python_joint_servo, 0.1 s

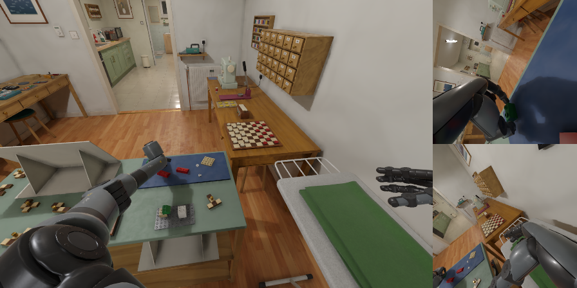R joints 11 70 3 114 -80 56 -122, 506 -163 397, -2 88 -47, 96 -11 -25, 96, tips 17 -13 122, 29 106 124, 6 107 125, -18 107 121. L joints 27 50 -27 39 7 -40 42, 562 724 31, -19 45 -87, -83 -55 -10, 23, tips 17 -19 123, 26 -73 125, 6 -44 75, -13 -40 67. Torso joints 694. Camera 126 43 683, 69 39 -60, 49 -87 0
right.servo_j([0.187, 1.221, 0.052, 1.989, -1.395, 0.981, -2.122])
right.gripper.move(0.096)
right.move_thumb(0.017, -0.013, 0.122)
right.move_index(0.029, 0.106, 0.124)
right.move_middle(0.006, 0.107, 0.125)
right.move_ring(-0.018, 0.107, 0.121)
left.servo_j([0.466, 0.864, -0.467, 0.676, 0.130, -0.702, 0.730])
left.gripper.move(0.023)
left.move_thumb(0.017, -0.019, 0.123)
left.move_index(0.026, -0.073, 0.125)
left.move_middle(0.006, -0.044, 0.075)
left.move_ring(-0.013, -0.040, 0.067)
torso.move(0.694)

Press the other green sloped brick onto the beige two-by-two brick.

left.servo_j([0.467, 0.864, -0.467, 0.675, 0.131, -0.702, 0.729])
left.gripper.move(0.018)
left.move_thumb(0.017, -0.022, 0.123)
left.move_index(0.026, -0.069, 0.125)
left.move_middle(0.006, -0.044, 0.074)
